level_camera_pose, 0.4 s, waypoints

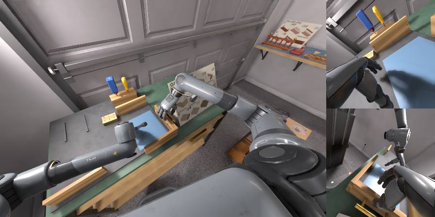R 31 513 397, 0 100 0, -81 0 -58, 40, tips 17 19 124, 26 75 125, 6 75 125, -15 75 121. L -205 580 309, 1 100 1, 65 0 -76, 90, tips 16 6 124, 28 -100 125, 6 -100 124, -17 -100 121. Base. Camera 633, 0 75 66, 100 0 0
R508628349500600500419500442040t500500500i500500500m500500500r500500500 L449645327501600501565500424090t500500500i500500500m500500500r500500500 B500500500

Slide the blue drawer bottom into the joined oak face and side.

L448645330500600501559501420073t500490500i499510500m500511500r501509500
